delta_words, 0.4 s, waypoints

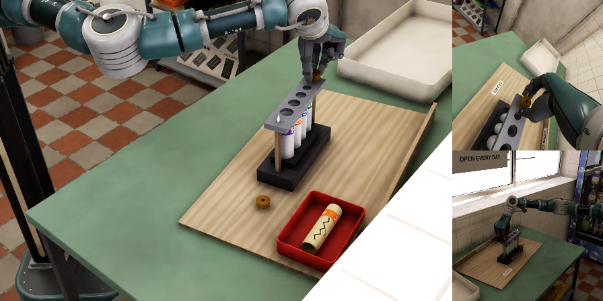R 148 568 980, -1 100 0, 52 0 86, 22, tips 16 28 124, 23 65 125, 6 65 125, -10 41 64, -21 39 58. Base. Camera 748, -3 61 79, 100 5 0

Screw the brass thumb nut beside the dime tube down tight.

R right 1 cw 5 close 15t500516496i500496499m500493497r500500496l501500496 B500500500
